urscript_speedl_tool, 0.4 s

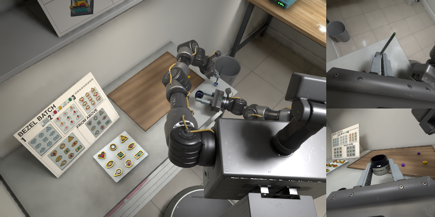R 241 1179 796, -96 0 30, 30 0 96, 42. L 346 1167 929, 63 77 9, 14 0 -99, 5. Base. Camera 1267, 4 86 52, 100 -4 0

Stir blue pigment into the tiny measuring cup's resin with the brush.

speedl(in_tool([0.000, 0.000, 0.000, 0.00, 0.00, 0.00]), a=5) # right
rq_move(179) # right
speedl(in_tool([0.014, -0.004, 0.011, 0.00, 0.00, 0.00]), a=5) # left
rq_move(255) # left
set_base([0.000, 0.000, 0.000])
